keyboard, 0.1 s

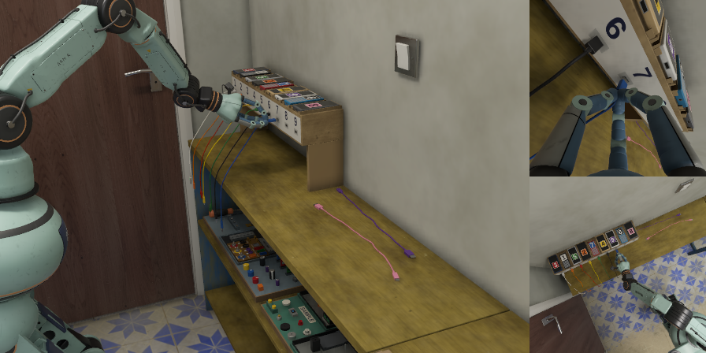R -31 518 1753, 85 46 25, 46 -42 -79, 0, tips 0 -7 148, 6 3 146, -7 5 148. Base. Camera 1460, -2 37 93, 100 5 0

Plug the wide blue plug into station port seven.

> d1 w1
